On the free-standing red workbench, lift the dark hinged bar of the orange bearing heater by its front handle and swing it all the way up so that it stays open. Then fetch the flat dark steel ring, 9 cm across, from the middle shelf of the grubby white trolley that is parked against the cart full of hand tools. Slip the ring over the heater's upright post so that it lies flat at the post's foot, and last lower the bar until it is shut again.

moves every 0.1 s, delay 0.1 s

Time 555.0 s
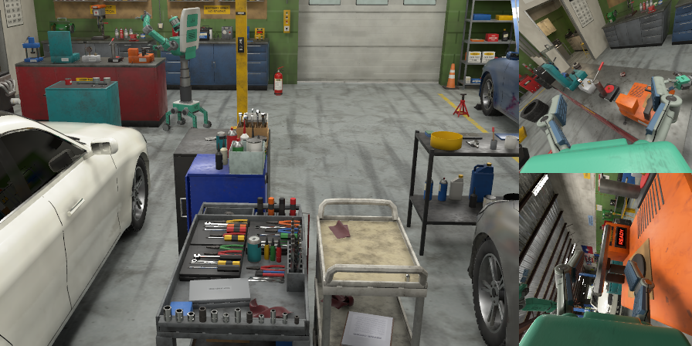C520 R108763999418495443500600492080e239777999 L101656999438526574578519560116e148679999

R533486517511496504500
R530482512516494504500e517480517
R528478510518493504500e516471519
R527478509518493504500
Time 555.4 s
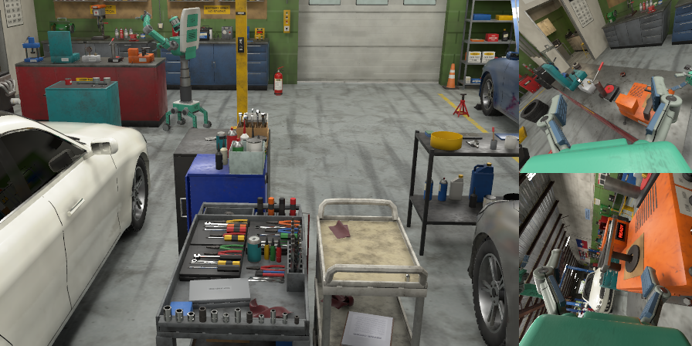C520 R121758999421502438496600508116e248770999 L101656999438526574578519560116e148679999

R525479508516494504500
R519484506512496503500
R513489504508497503500
R507493501504498501500
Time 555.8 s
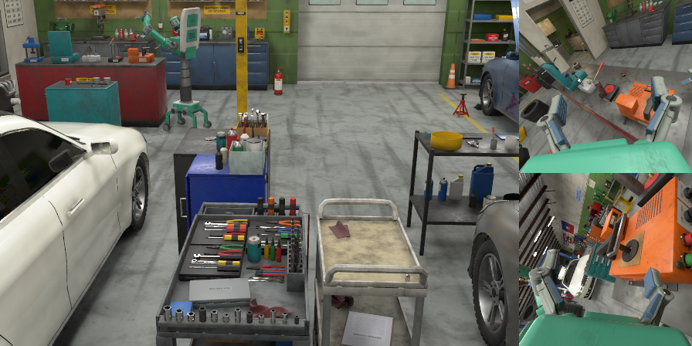C520 R130751999425511435489595528116e254763999 L101656999438526574578519560116e148679999

R503496500502499500500
hold
hold
hold
